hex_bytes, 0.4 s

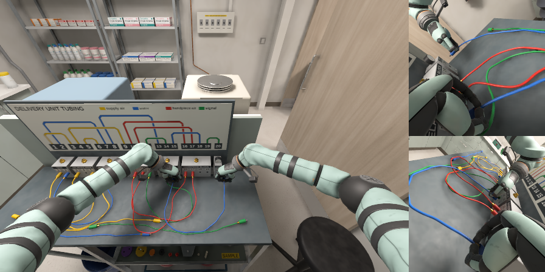R 85 580 383, 0 100 0, -99 0 13, 0, tips 15 31 90, 16 45 91, 6 37 53. L -139 599 393, 0 100 -5, -100 0 -9, 0, tips 14 -31 90, 16 -45 92, 6 -38 53. Base. Head 0 38. Camera 641, 0 64 77, 100 0 0

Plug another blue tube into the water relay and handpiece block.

800800800800800800FFD8008008008008008008008008007B97FC8077F280B7F6FE4800800800800800800800800800800800800800800
